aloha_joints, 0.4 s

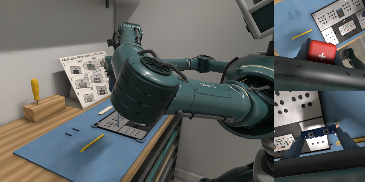R joints 84 27 -85 83 -95 91 -134, 520 -117 58, 0 0 -100, 17 -99 0, 83. L joints 121 65 -99 116 101 -77 21, 454 237 242, 37 -22 -90, -51 -86 0, 42. Torso joints 314. Base. Camera 31 737 458, 53 -78 -33, -81 -58 5
[2.116, 1.132, -1.736, 2.016, 1.763, -1.346, 0.366, 0.38, 1.469, 0.476, -1.492, 1.448, -1.664, 1.589, -2.345, 0.75, 0.314, 0.000, 0.000, 0.000]

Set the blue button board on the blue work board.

[2.117, 1.131, -1.735, 2.016, 1.764, -1.348, 0.367, 0.29, 1.460, 0.535, -1.491, 1.200, -1.667, 1.556, -2.650, 0.66, 0.315, 0.000, 0.000, 0.000]
